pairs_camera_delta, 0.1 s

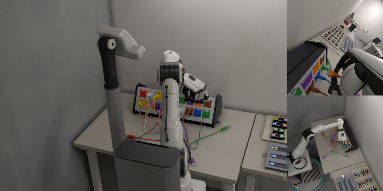R 286 47 1948, 6 89 46, 92 13 -37, 6, tips 25 47 154, 26 83 157, 9 64 89, -14 61 79, -31 59 72. Base. Camera 1178, -7 -87 -50

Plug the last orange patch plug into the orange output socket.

position x=+2 y=+1 z=+3 rotation rx=-0.2 ry=+0.8 rz=-0.5 grip=-6 thumb thumb_x=+2 thumb_y=+16 thumb_z=-6 index index_x=+3 index_y=-15 index_z=-8 middle middle_x=+0 middle_y=+0 middle_z=+0 ring ring_x=+0 ring_y=+0 ring_z=+0 little little_x=+1 little_y=+0 little_z=+1 | base forward=+0 left=+0 turn_left=+0.0
